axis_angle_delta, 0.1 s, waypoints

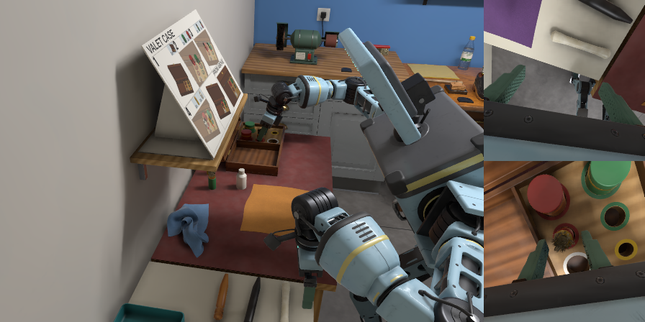R 521 -529 57, 33 -10 -94, -29 -96 0, 50. L 417 322 130, -1 1 -100, 0 -100 -1, 110. Base. Camera 536 939 818, 4 -85 -52, -100 -6 2

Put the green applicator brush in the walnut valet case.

right position: -2.9 2.8 1.6; rotation: 0.12 0.34 0.93 0.9; gripper: 5.0
left position: 0.0 0.0 0.0; rotation: -0.74 -0.67 0.03 0.6
base: -0.1 0.0 0.0
